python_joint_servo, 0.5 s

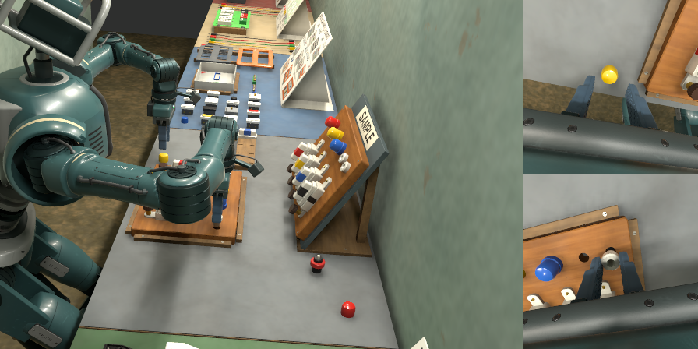R joints 101 46 -96 117 -83 88 -94, 394 -162 860, 0 0 -100, -26 -96 0, 24. L joints 93 67 -85 136 97 -95 54, 315 234 864, 0 0 -100, -27 -96 0, 44. Torso joints 260. Base. Camera 141 -1335 1595, 25 85 -46, 97 -24 8
right.servo_j([1.758, 0.805, -1.678, 2.049, -1.446, 1.535, -1.640])
right.gripper.move(0.024)
left.servo_j([1.624, 1.169, -1.478, 2.370, 1.684, -1.653, 0.939])
left.gripper.move(0.044)
torso.move(0.260)
base.move(0.000, 0.000, 0.000)

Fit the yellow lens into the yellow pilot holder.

right.gripper.move(0.000)
left.servo_j([1.619, 1.177, -1.481, 2.370, 1.677, -1.653, 0.931])
